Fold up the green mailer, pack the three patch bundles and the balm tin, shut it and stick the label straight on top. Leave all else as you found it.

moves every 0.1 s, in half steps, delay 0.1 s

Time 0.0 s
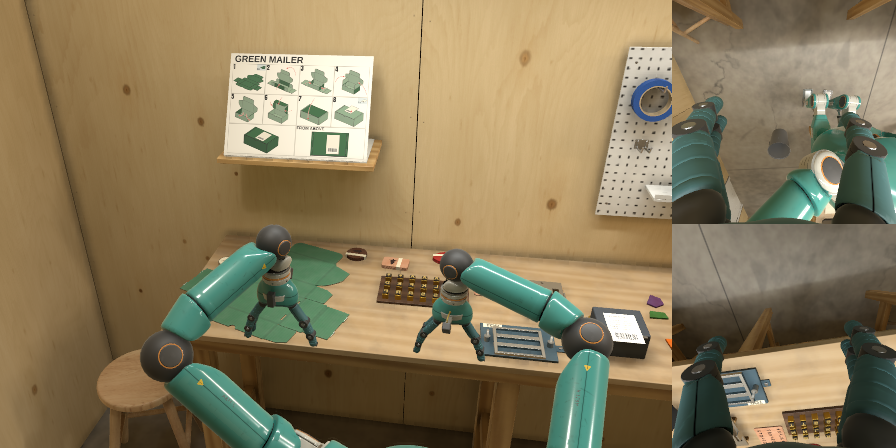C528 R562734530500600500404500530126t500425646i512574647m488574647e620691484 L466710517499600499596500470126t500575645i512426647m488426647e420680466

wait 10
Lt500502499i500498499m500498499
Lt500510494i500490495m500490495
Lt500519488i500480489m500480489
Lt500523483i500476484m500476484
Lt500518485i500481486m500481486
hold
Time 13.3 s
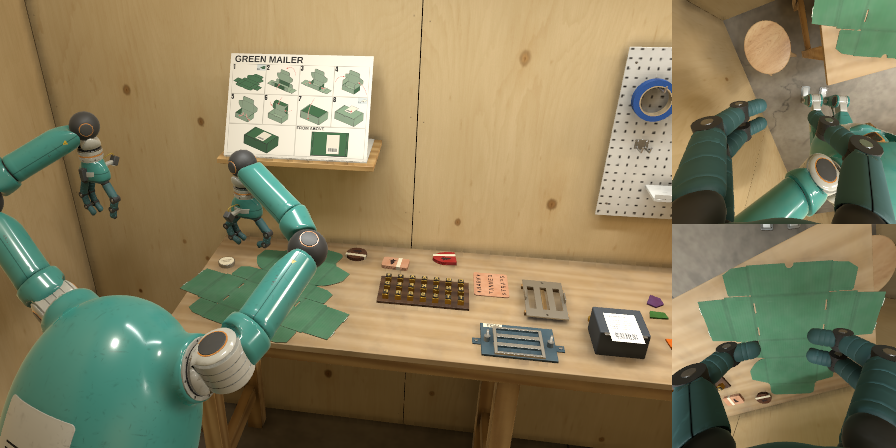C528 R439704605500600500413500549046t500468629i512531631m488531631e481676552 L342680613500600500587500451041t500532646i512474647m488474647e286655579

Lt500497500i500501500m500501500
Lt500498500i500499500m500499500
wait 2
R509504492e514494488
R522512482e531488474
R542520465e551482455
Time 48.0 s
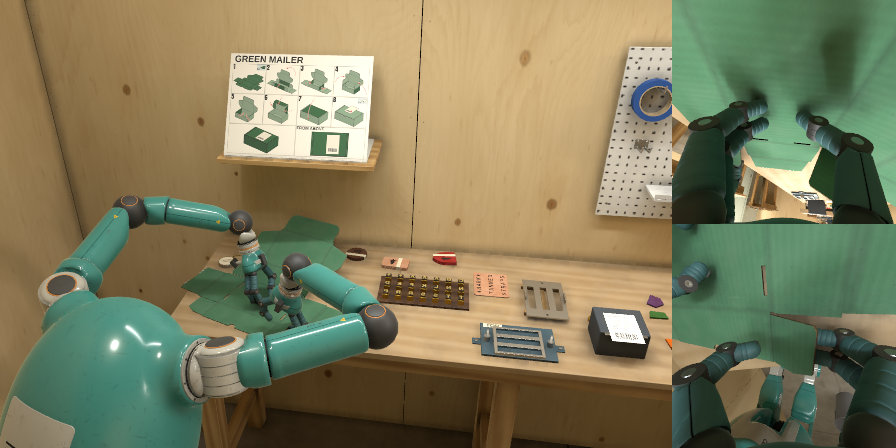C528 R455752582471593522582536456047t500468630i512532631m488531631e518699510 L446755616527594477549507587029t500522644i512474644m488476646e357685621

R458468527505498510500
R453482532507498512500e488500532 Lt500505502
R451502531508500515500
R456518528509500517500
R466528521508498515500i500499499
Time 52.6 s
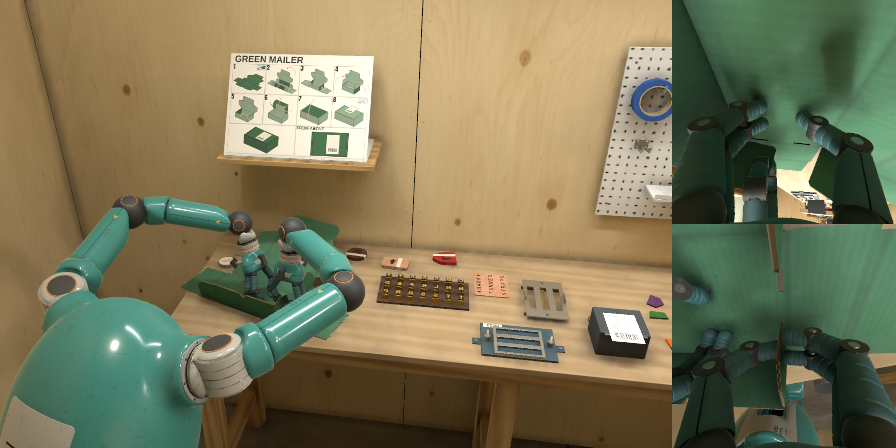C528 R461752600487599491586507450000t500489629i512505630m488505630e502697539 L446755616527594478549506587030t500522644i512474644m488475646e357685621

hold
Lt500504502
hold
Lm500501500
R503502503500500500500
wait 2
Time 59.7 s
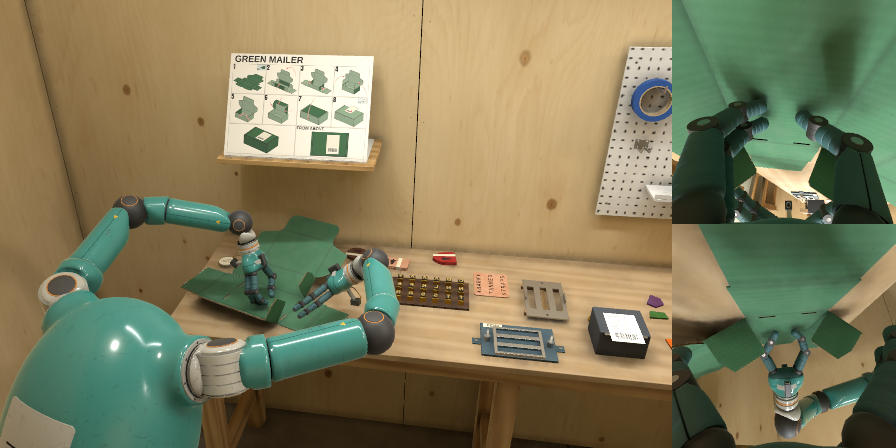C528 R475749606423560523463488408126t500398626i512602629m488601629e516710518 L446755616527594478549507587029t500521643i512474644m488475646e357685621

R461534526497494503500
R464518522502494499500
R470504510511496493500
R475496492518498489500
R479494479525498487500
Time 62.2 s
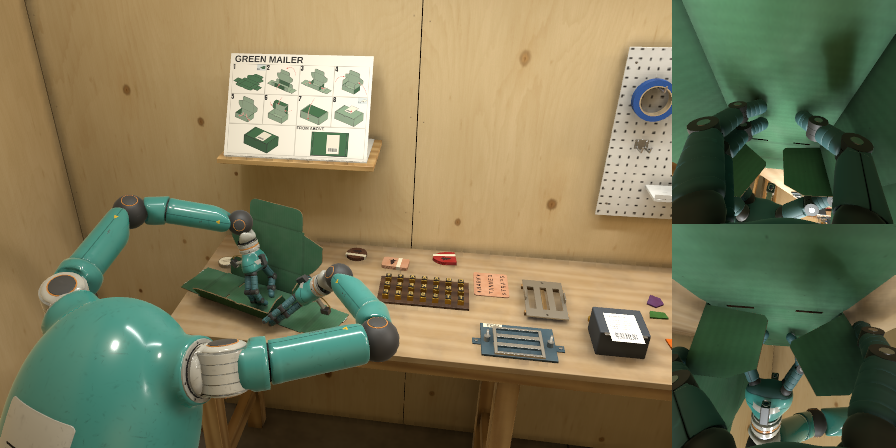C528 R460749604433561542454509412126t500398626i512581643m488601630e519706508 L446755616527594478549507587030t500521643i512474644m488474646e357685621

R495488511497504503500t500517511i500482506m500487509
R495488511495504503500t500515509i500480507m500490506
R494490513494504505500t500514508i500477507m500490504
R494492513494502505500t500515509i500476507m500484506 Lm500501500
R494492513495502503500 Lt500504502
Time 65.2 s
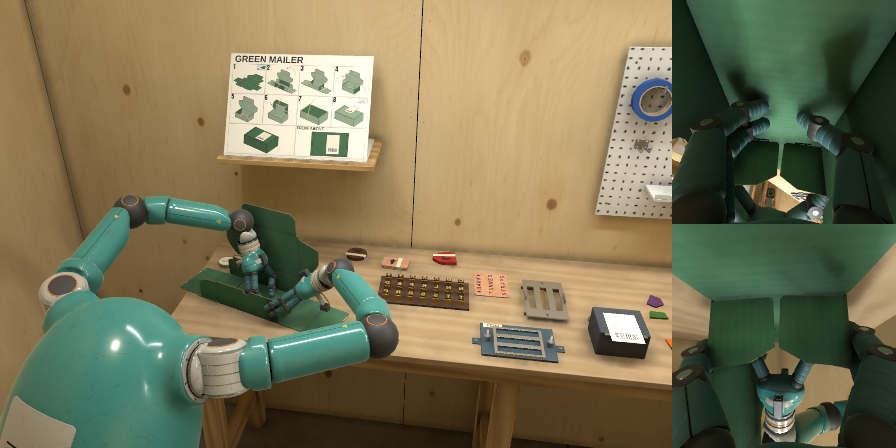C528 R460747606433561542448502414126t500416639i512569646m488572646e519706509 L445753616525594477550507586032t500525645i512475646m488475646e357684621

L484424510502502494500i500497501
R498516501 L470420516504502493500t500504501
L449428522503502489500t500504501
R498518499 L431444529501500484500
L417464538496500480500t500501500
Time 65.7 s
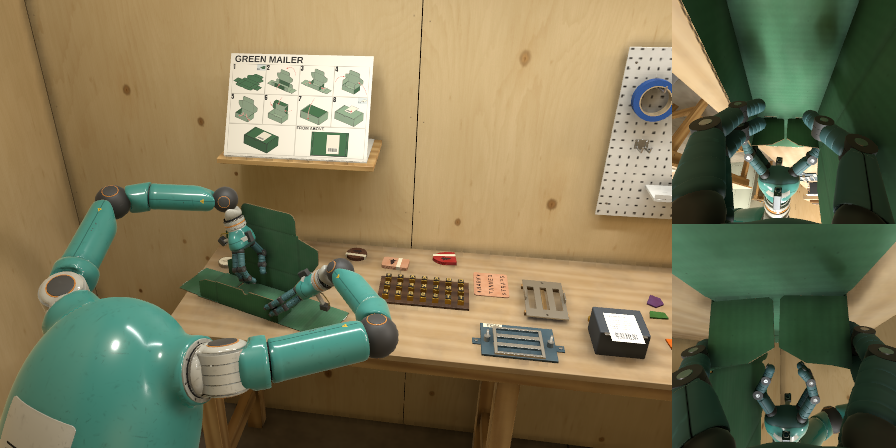C528 R460747606432561542449502414126t500416639i512569646m488571646e519706509 L435734620534592479552500586042t500531646i512472647m488472646e341677621

L412480542489500480500t500499500e389512495
L410492548486500479500
L411502552484502476500
L411510559485502474500
L414514562485500474500
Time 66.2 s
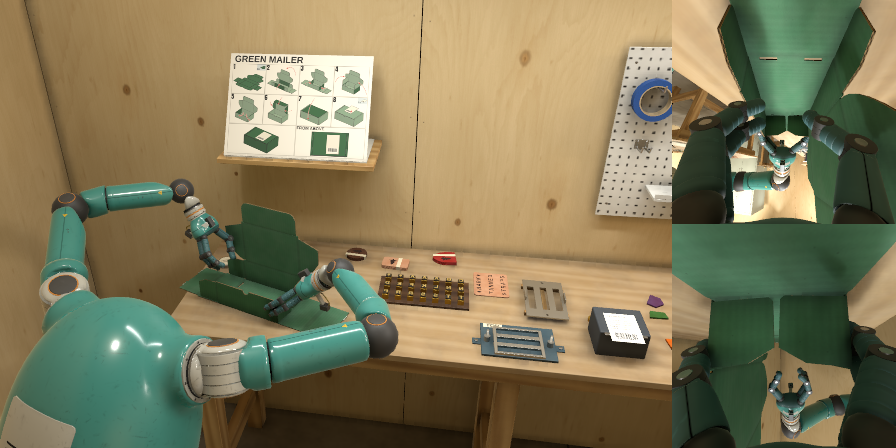C528 R460747606432561542449502414126t500416639i512569646m488571646e519706509 L411732633553579469552499585041t500530646i512472647m488472646e313684618

L420516557486500477500
L427516553487500479500
L448512541490500484500
Rt500521509i500474504 L467510526493502489500
L486506512
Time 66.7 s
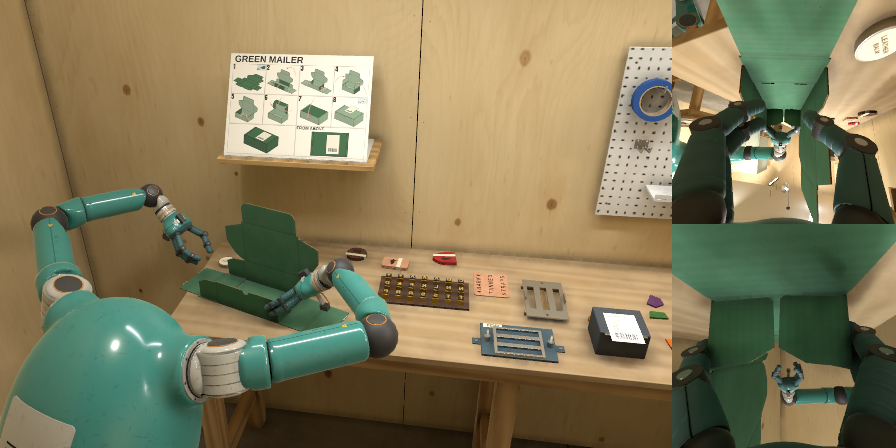C528 R460747606432561542449502414126t500416639i512569646m488571646e519706509 L394734645565565461552499585041t500530646i512472647m488472646e303691615

hold
L502502501500500500500
hold
Lt500504500i500496500m500496500
L501506502t500512500i500487500m500487500
L502510501499498498500t500520500i500480500m500480500
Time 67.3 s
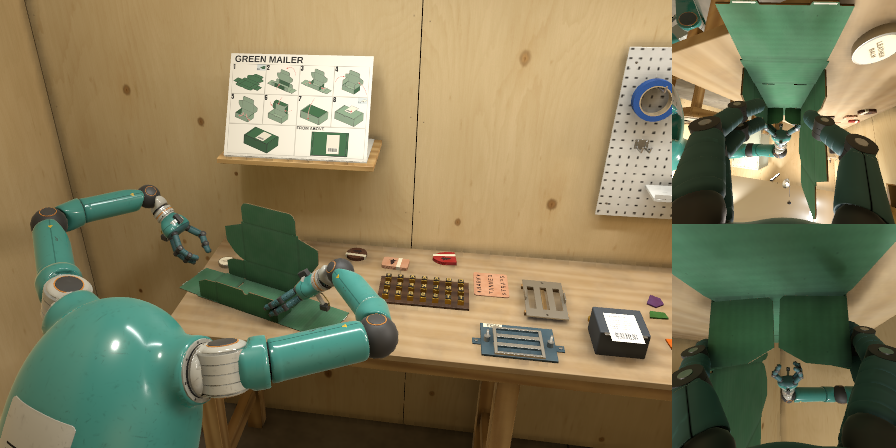C528 R460747606433561542449502414126t500415639i512569646m488571646e519706509 L394735645566564461552499585049t500534646i512467647m488467646e303691615

L504518501495498494500t500525500i500475500m500475500
L506524500494498492500t500527500i500475500m500473500e501508502
L508528500494498492500t500528499i500477500m500477501e501510502
L509528499494498492500t500525495i500476495m500476495e501512502
L511528497494498492500t500521490i500472488m500473488
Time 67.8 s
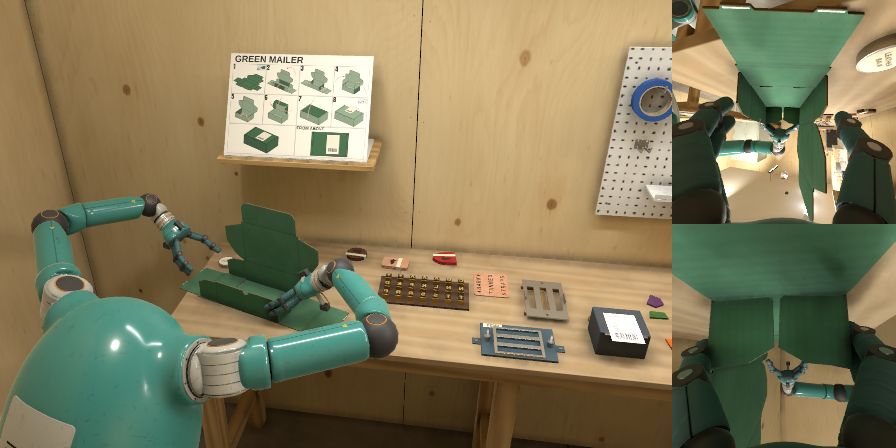C528 R460747606433561542449502414126t500415639i512569646m488571646e519706509 L395741644570558459550500586126t500575645i512430647m488429647e303694616

L514526496494500492500t500519488i500477488m500478488
L519520491496500493500i500485491
L524518489
L529514488499500498500t500503497
Rt500521508 L529514488497500497500m500499499
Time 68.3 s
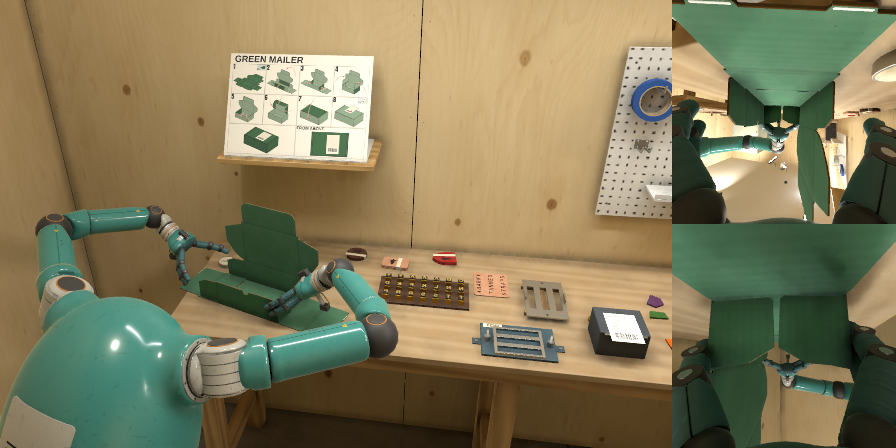C528 R460747606433561542449502414126t500415639i512569646m488571646e519706509 L401746642574553457550500587126t500594633i512407634m488408635e305697617

L527514487497500497500
L522512490499500498500
L517510493499500498500
L512506495
L506504500
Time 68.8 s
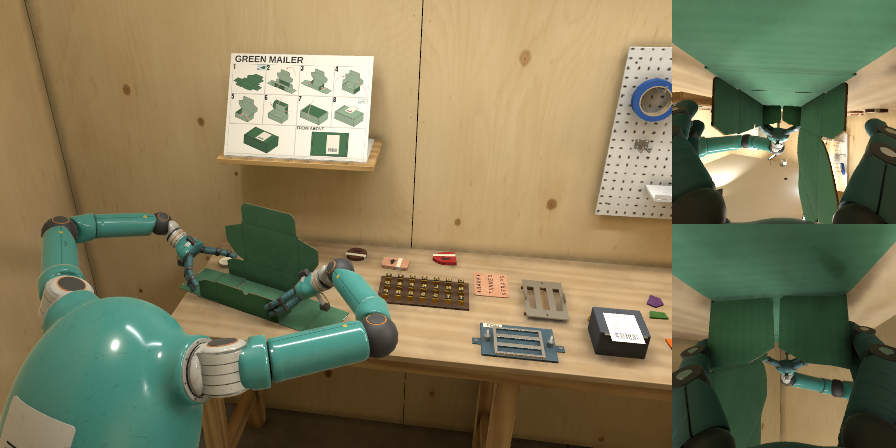C528 R460747606432561542449502414126t500416639i512569646m488571646e519706509 L407748639575550456550500586126t500594632i512407634m488407634e307700619

hold
L499502502
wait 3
Rt500519508i500473504
L501502504
hold
hold
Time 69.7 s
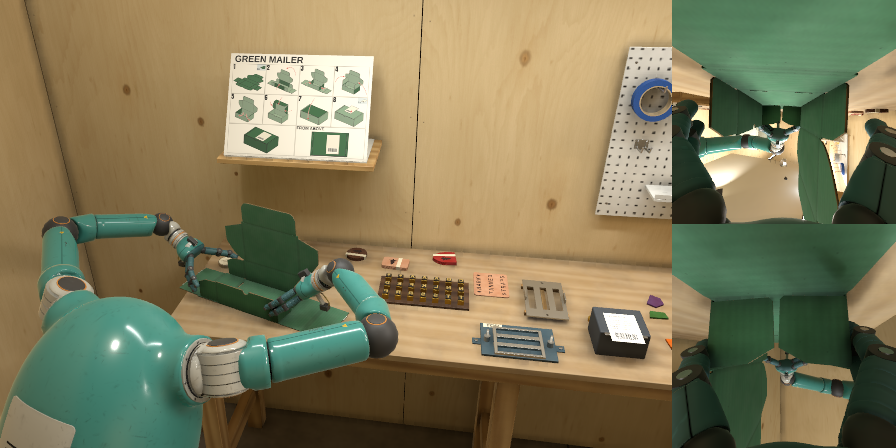C528 R460747606432561542449502414126t500416639i512568646m488571646e519706509 L407748639575550456550500586126t500594632i512407634m488407634e307700619

hold
L502502501t500492506i500508506m500508506
L504502499t500488509i500512508m500512508
L505502497t500489508m500512508
L504500499t500489508i500513508m500513508
L504500499t500489506i500512506m500512506
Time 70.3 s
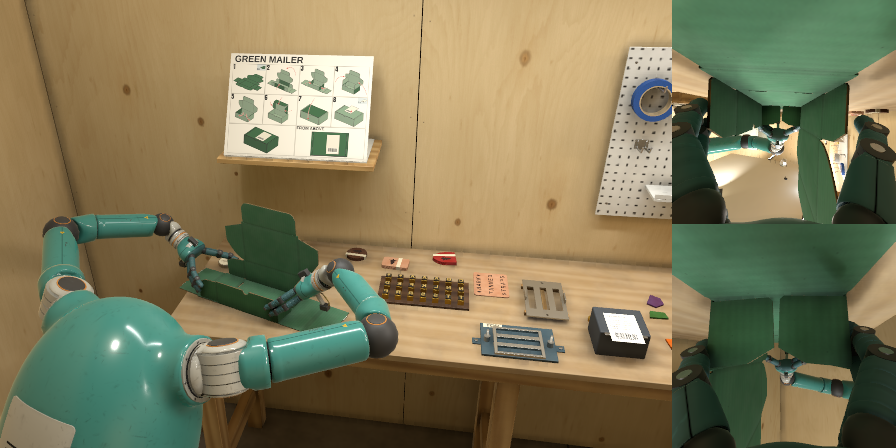C528 R460747606432561542449502414126t500416639i512568646m488571646e519706509 L407749638575550456550500586126t500583641i512418641m488418642e307700619

Lt500488504i500511504m500500499
Lt500489502i500511502m500496498
L502502501t500499500i500503501m500500501
Lt500497502i500509503m500511505
L502502501t500486504i500517504m500521507
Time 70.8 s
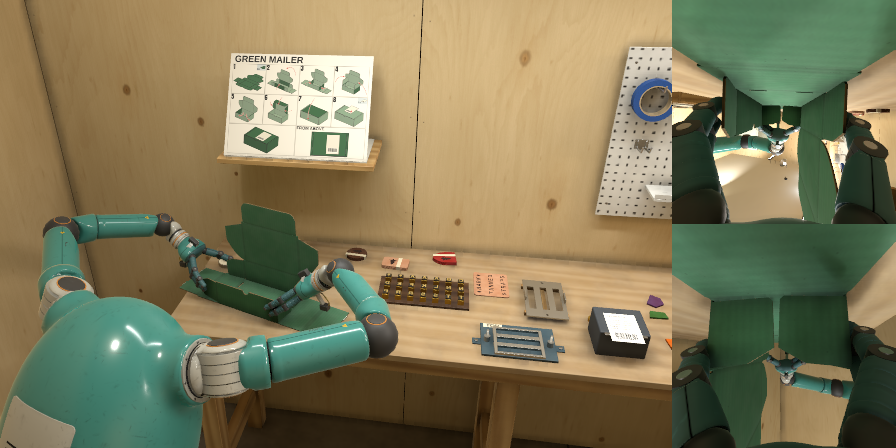C528 R460747606432561542449502414126t500416639i512568646m488571646e519706509 L408748638575550456550500586126t500571646i512430647m488424646e307700619

L504500501501500502500t500475505i500525505m500525506
L504500501503500505500t500479504i500519504
L504500499505500506500t500480502i500517500m500519502
Rt500518508i500472504m500490504 L507500498505500506500t500486500i500512498m500515500
L507502498502500507500t500494498i500506497m500510499
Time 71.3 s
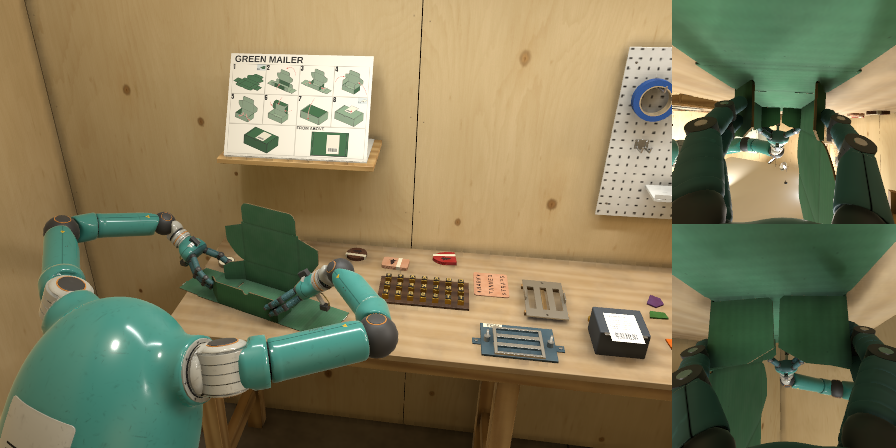C528 R460747606432561542449502414126t500415639i512568646m488571646e519706509 L409748638573554458550500586074t500545651i512458650m488450651e308698619

L509502497502500507500t500498496m500507497
L512500495505500506500t500497495i500503497m500507496
L512500493505500506500t500499497i500502498m500505497
R498518501 L517500493503500505500t500500498i500502498m500504498
L522498490503500505500t500496499i500505499m500507499
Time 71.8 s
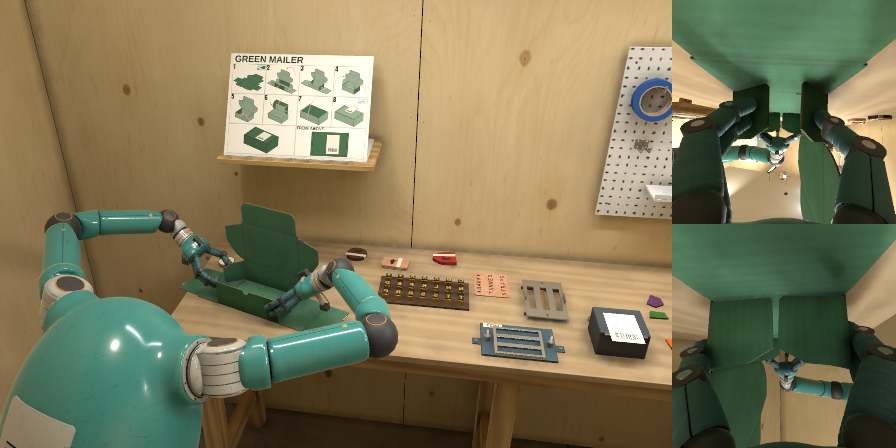C528 R460747606432561541449502414126t500415639i512568646m488571646e519706509 L411748636570559460550500586067t500543646i512462647m488456647e310697619

L524500489501500504500
L525500487t500495499i500505500m500506500
R498516501 L527500487499500502500t500495499i500505500m500507500
L530502484501500502500t500494500i500506500m500509500
Rt500525510i500477503m500492502 L540502479t500493500i500506500m500510500
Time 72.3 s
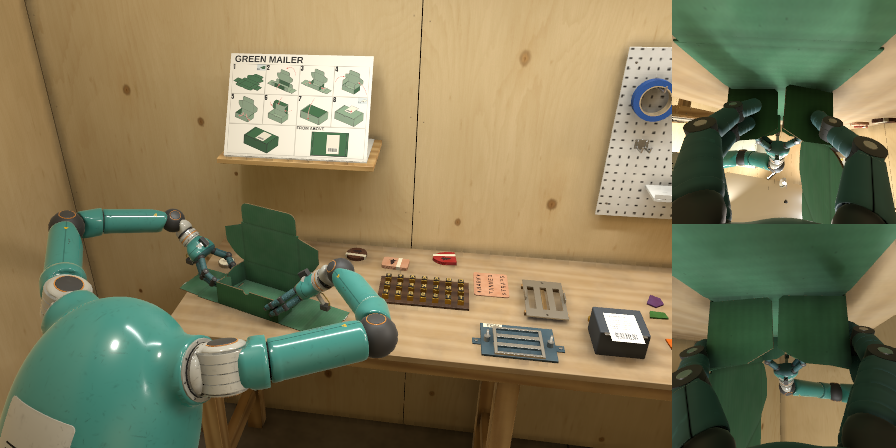C528 R461747606432561541449502414126t500414639i512568646m488571646e519706509 L415748634567562460551500586058t500539645i512469646m488459646e313696620

L550504471499498502500t500492499i500505499m500511500e529490509
L558506467501498502500t500491499i500505499m500513500
L549508471t500490499i500506499m500511500
L533508481t500491499i500508499m500509499
R494518500 L527506485t500491499i500508499m500509499
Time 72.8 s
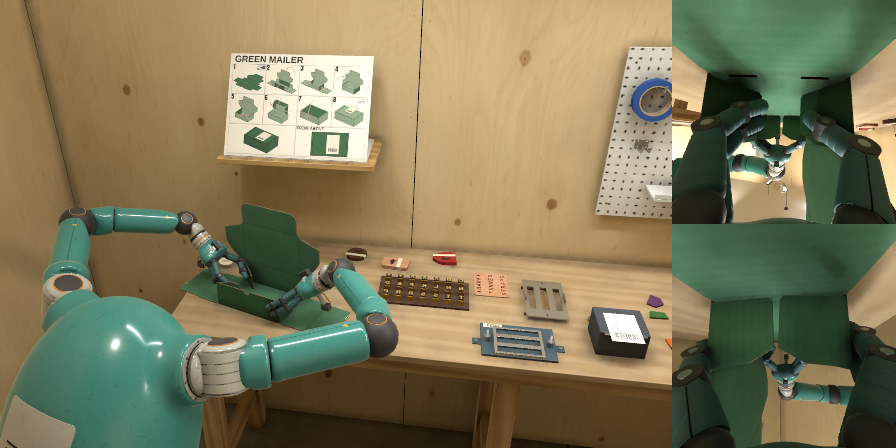C528 R460747606432561542449502414126t500415639i512568646m488571646e519706509 L425749628567564462550500587034t500527644i512477645m488473645e319694622

L524506489t500492498i500507499m500508499
L521504492499502502500t500492498m500508499
Lt500492498i500503499m500506499
Lt500497500i500499500m500502500
R494516498 Lt500503502i500497501m500497501
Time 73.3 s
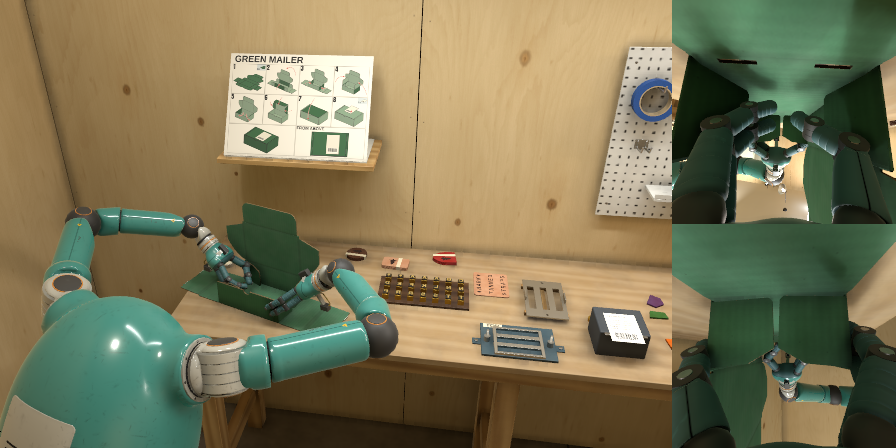C528 R460747606433561542448502415126t500415639i512568646m488571646e519705509 L429750626566564462550500587011t500514641i512485644m488485644e322695623

Lt500506503i500495502m500495502
Lt500507502i500495501m500494501
Lt500506501i500495501m500495501
Lt500505501m500495501
Lt500504501i500497501
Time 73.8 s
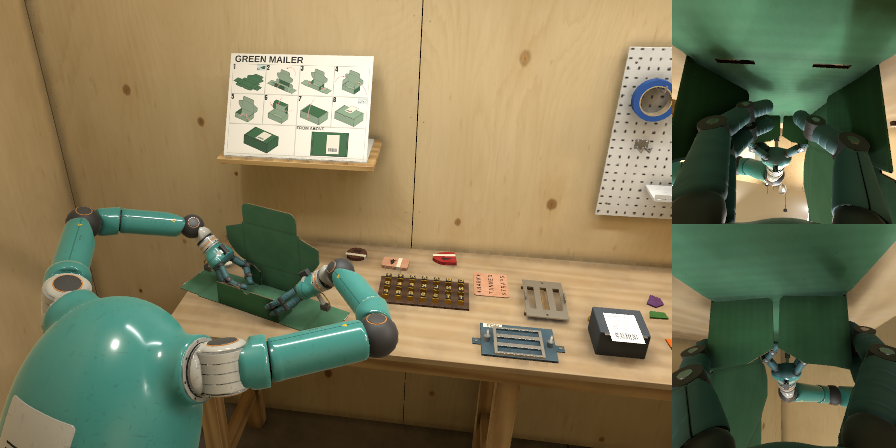C528 R460747606433561542449502414126t500415639i512568646m488570646e519705509 L429750626566564462550500587023t500520644i512479646m488480645e322695623

L494500505t500504501m500497501
L486500510t500505501i500497501m500496501
L471498520499500498500t500507501i500496501m500495501
L453496530i500496500m500495500
L443494535499500498500t500505500m500495500
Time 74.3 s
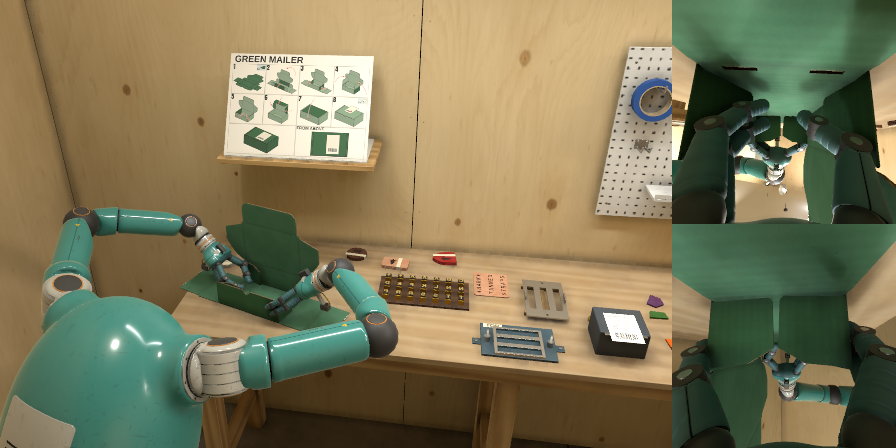C528 R460747606433561542449502414126t500415639i512568646m488570646e519706509 L423750629567564462550500587035t500527645i512474647m488475647e318695622

L436492537t500503500m500496500
L431490540t500501500m500498500
L425484540
L421478541504500507500m500501500
L419472540507500512500
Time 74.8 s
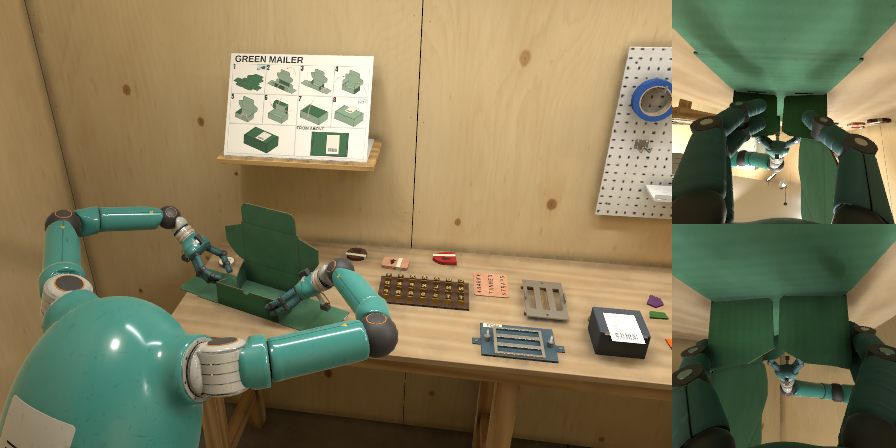C528 R460747606432561542449502414126t500415639i512568646m488570646e519706509 L406746639567563462550500587039t500529645i512473647m488472647e306694618

L424464536509500517500
L432462530512502522500e484466485
L451468523511500520500e491472489
L469478513508500515500e492484491
L483488507e497486495
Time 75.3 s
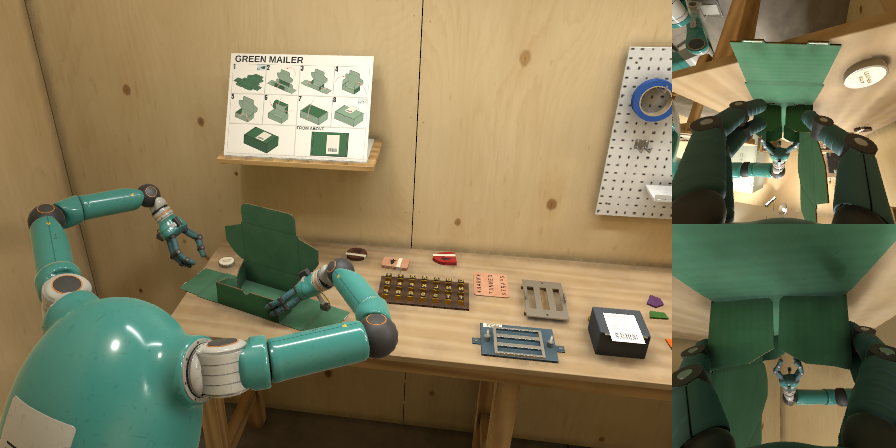C528 R460747606432561541449502414126t500415639i512568646m488570646e519706509 L387737647555578469550500587039t500529645i512473647m488473647e301687614

L495496503501500504500e499496498
Le502500501
hold
hold
hold
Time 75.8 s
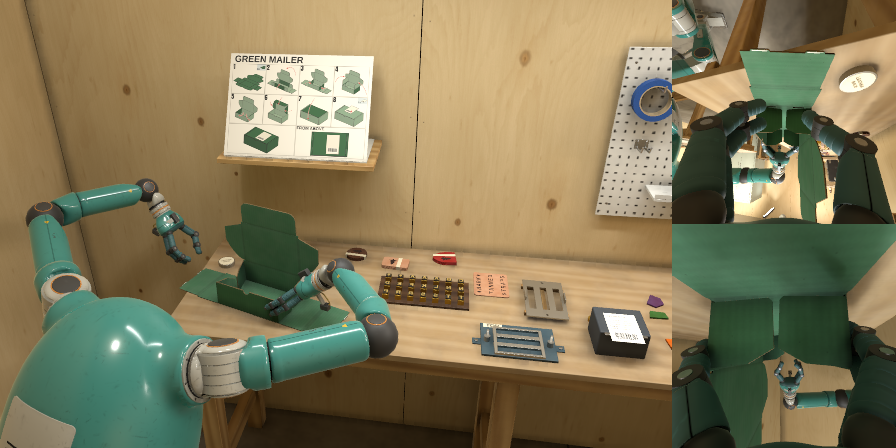C528 R460747606432561541449502414126t500415639i512568646m488570646e519706509 L387736648553579469550500587039t500529645i512473647m488473647e302686614

Rt500523509i500475504m500492503 Lt500503501i500497501m500497501
Lt500515504i500485503m500485503
Lt500531503i500471503m500471503
Lt500537500i500461499m500461499
Lt500530497
Li500481496m500481496
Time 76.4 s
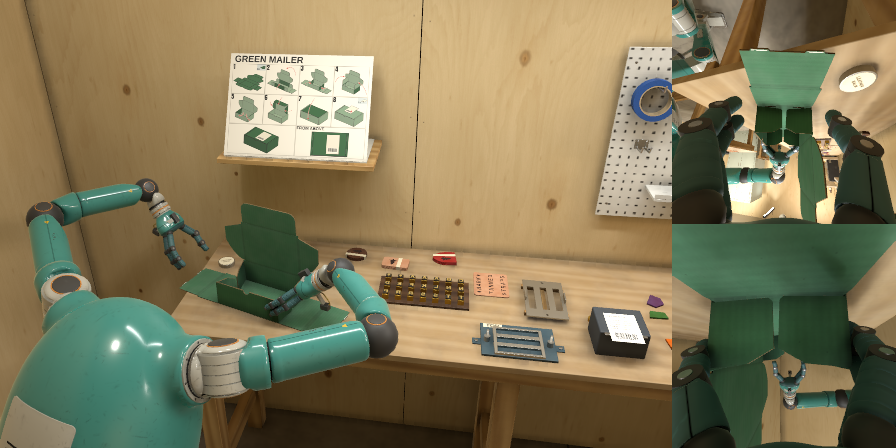C528 R460747606432561541449502414126t500415639i512568646m488571646e519706509 L387736647553579469550500587115t500567648i512435649m488435649e302686614

Lt500509497i500491498
hold
Lt500501499i500500499m500499500
L499502502502504499500t500491500i500510500m500510500
L499502502504508499500t500488500i500512500m500513500
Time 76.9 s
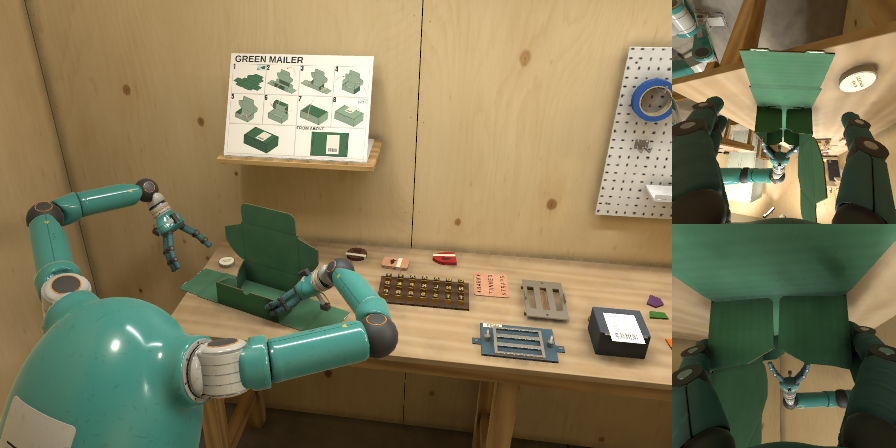C528 R460747606432561541449502414126t500415639i512568646m488571646e519706509 L387737648553579469551499586125t500572646i512430647m488429647e302686614

L500504500509516499500t500489500i500512500m500511500
L500504500516526496500t500492500i500511500m500511500
L499504502520530496500t500494500i500512500m500511500
L501504502522532496500t500494500i500512500m500511500
L500506500521534498500t500494499i500512498m500511499
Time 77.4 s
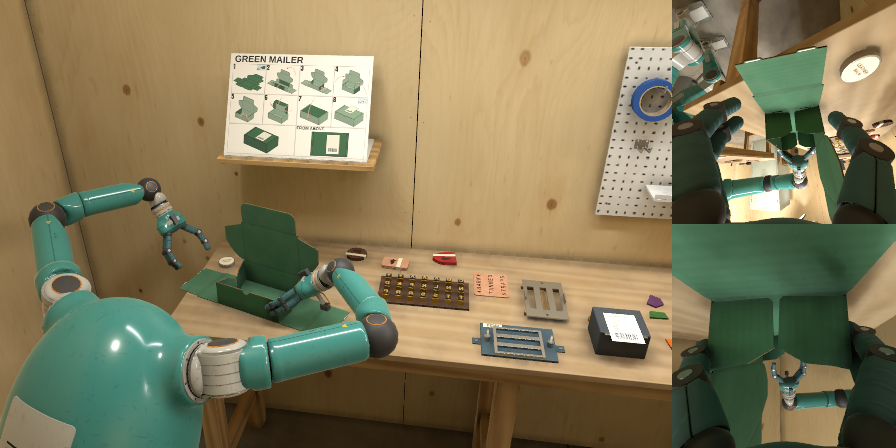C528 R460747606432561541449502414126t500415639i512568646m488571646e519706509 L386738648547583469571484568089t500557646i512451647m488450647e303687615

L500506500521534498500t500493499i500512493m500511494
L499506502522534496500t500492500i500513488m500512490
L500506500522534496500t500491499i500512486m500513485
L500506500522534496500t500491495i500504493m500504493
L500504500522534496500t500491492i500503496m500503494
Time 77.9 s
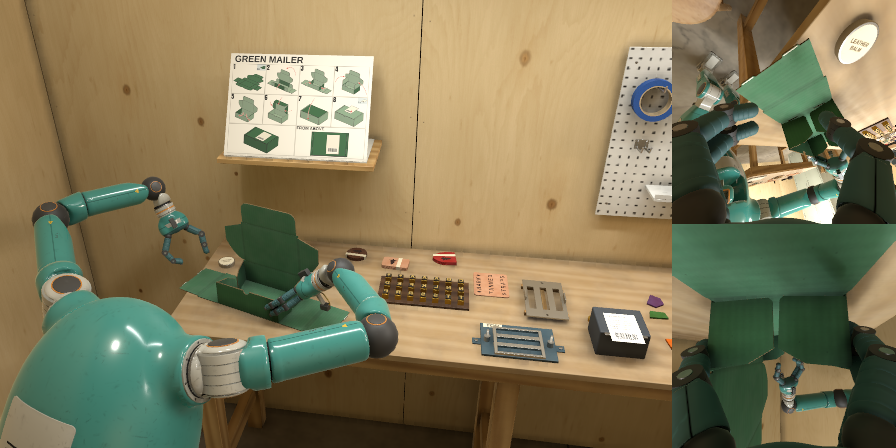C528 R460747606432561541449502414126t500415639i512568646m488571646e519706509 L386739647541587472587472540060t500545644i512468632m488467633e305687616

L500504500521534498500t500490488i500501498m500502497
Rt500522509m500491503 L499506502521534498500t500490491i500500499m500500499
L499506502522534496500t500492499i500504498m500504499
L500506500520534496500t500503503i500500499m500501500e499492498
L500506500520534496500t500500497
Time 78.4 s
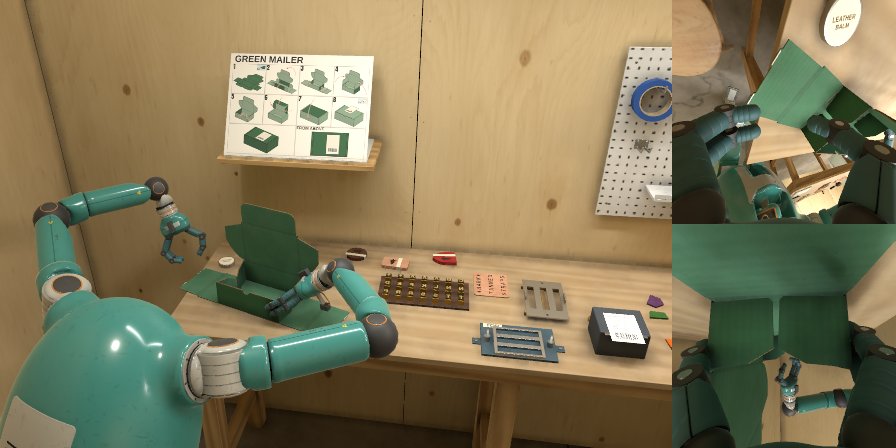C528 R460747606432561541449502414126t500415639i512568646m488571646e519706509 L386740647536591477593464504045t500533635i512471630m488470631e305687616

L500504500522534496500t500497497i500502500m500503499
L498506499522534496500t500490494i500507498m500507497
L498506501522534496500t500500499i500500501m500500499
R496518499 L500508500520532498500t500502498i500497501m500496501
L500512500518530497500t500504499
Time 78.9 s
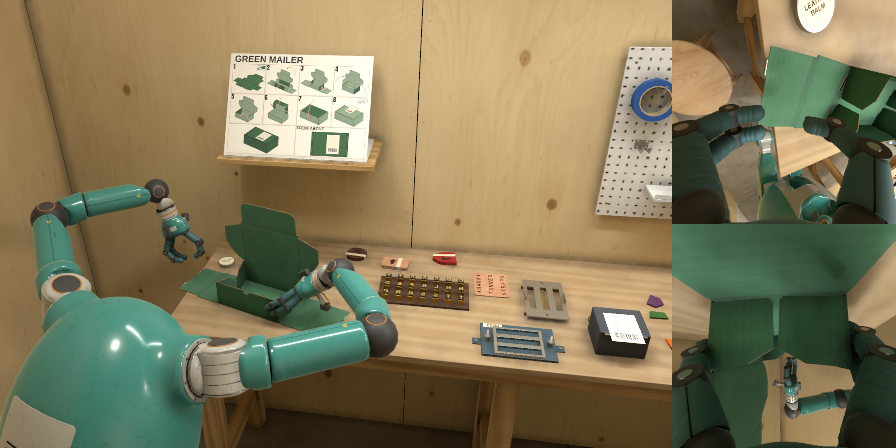C528 R460747606432561541449502414126t500415639i512568646m488571646e519706509 L385742647533593485587464467042t500530630i512472630m488472630e304686615

L502522499515522498500
L504532499509512499500m500499500
L504542499
L504544499500502500500
L504538499
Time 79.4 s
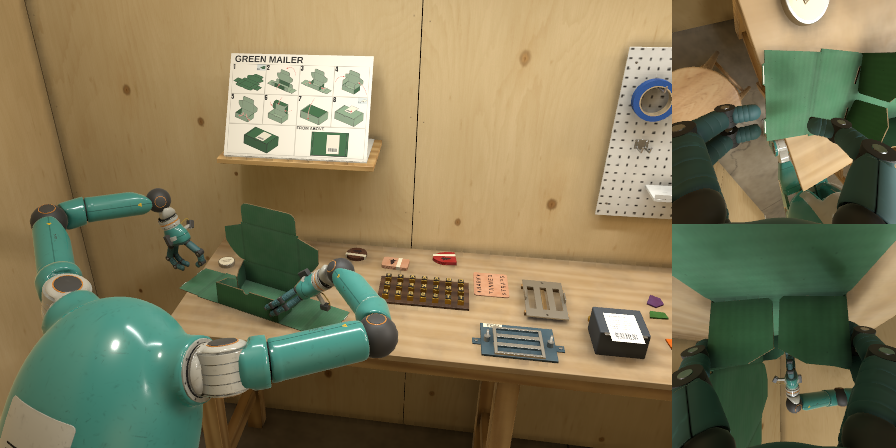C528 R460747606432561541449502414126t500415639i512568646m488571646e519706509 L386751647532594488582466454045t500532629i512470631m488469631e303689616

L504526499
L502514501
hold
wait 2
L502504501
L502508501
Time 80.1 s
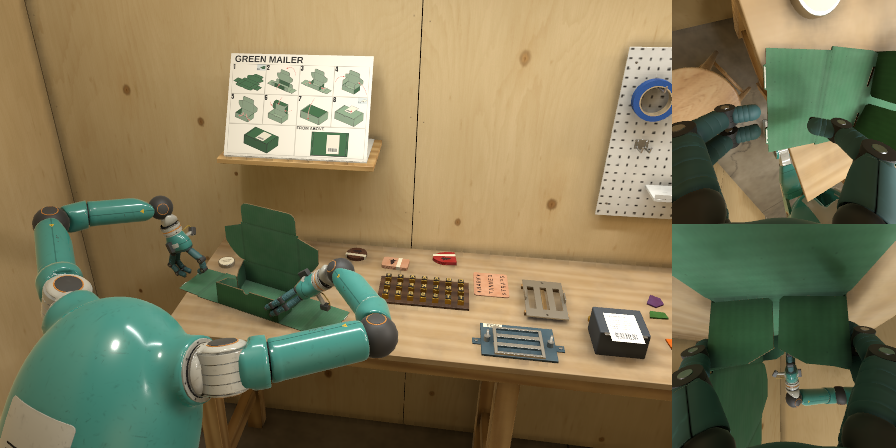C528 R460747606432561541449502414126t500415639i512568646m488571646e519706509 L387754647532594488582466454045t500532629i512470631m488469631e304690616

L502516501
L502518501
L502516501
L500512500
hold
